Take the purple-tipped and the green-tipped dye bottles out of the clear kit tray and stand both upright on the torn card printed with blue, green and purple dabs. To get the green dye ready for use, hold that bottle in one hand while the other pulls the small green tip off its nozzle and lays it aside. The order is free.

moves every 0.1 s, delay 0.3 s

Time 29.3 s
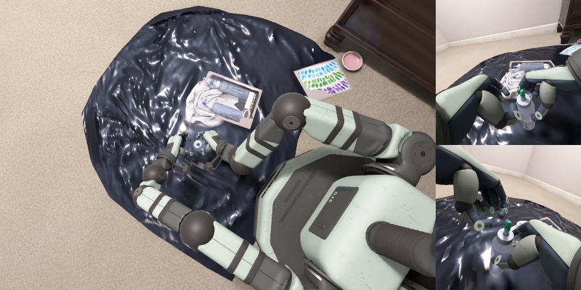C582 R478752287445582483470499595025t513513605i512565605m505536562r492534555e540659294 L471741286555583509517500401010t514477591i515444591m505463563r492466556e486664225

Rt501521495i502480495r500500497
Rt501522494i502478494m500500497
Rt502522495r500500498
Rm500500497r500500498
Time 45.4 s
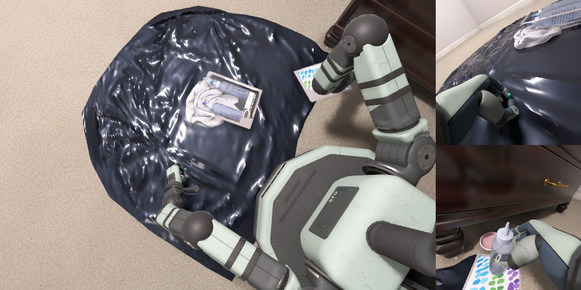C582 R614746361503580560600500495023t514515604i513563606m506538553r492536546e579646334 L461777264530594517549500413000t515469590i515452592m506463556r491465549e486674223

hold
hold
hold
R499500500
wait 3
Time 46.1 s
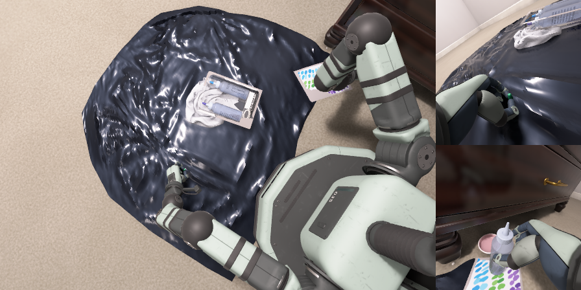C582 R616746362504580560600501493023t514515604i513563606m506538553r492536546e580646335 L461777264530594517549500413000t515469590i515452592m506463556r491465549e486675223

R498501498 Lt500499500i500501499
R496505497 Lt499500500i500501500
R494508497 Lt500501500i500499500
R493510498
R495510498 Lt501501500i500499500
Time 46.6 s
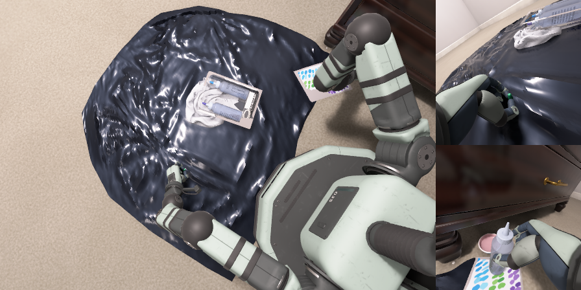C582 R615746361504580560600501493023t514515604i513563606m506538553r492536546e580646335 L461777264530594517549500413000t515469591i515451592m506463556r491465549e486675223

R498508498 Lt500502500i500498500
R499506499 Lt500505500i499495500
R499504500t501517496i502483496 Lt499506500i499494500m500500503r500501503
Rt500506499i500494499 Lm500500505r500501504
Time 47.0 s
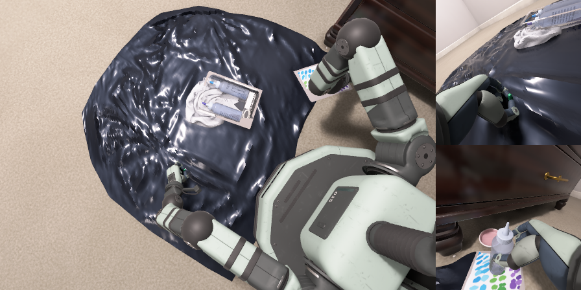C582 R613751360504580560600500493023t514515604i513563606m506538553r492536546e576651334 L461777264530594517549500413001t515470591i515450592m506463556r491465549e486674223

Rt500499500i500501500 Lt500503500m500500505r500501505
hold
Rt500499500 Lm500500502
Ri500501500
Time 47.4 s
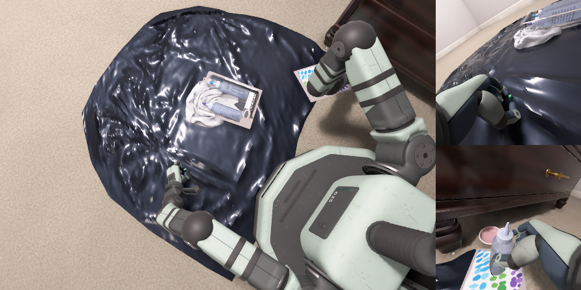C582 R612753360504580560600500493023t514515604i513563606m506538553r492536546e576653335 L461777264530594517549500413008t514475591i514445592m506463557r491466551e486674223

Rt500497500i500503500 Lr500500501
Rt500494500i500506500m500499503r500499503
Rt499492500i500508500m500499506r500499504
Rt499495500m500499506r500500505
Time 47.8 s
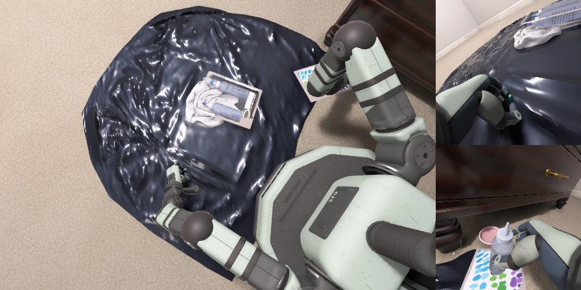C582 R612753360504580560600500493027t514512604i513566606m506538553r492536546e576653335 L461777264530594517549500413011t515477591i514444592m506464562r491466555e486675223

Ri500503500m500500505r500499505
Rm500500504r500499504
Rr500499503
hold
